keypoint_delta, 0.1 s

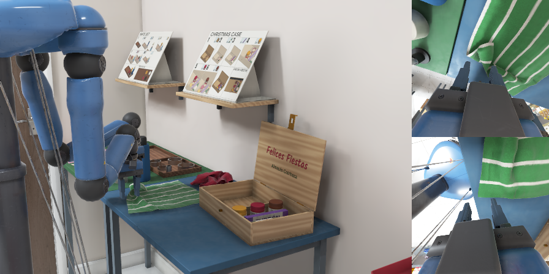R -286 583 1701, 0 100 0, 86 0 51, 46. L -305 579 1938, 0 100 0, 71 0 -71, 46. Base. Camera 662, 0 21 98, 100 1 0

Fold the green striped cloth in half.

R501501503498501501500501498 L503500501518501475483501525 B500500500
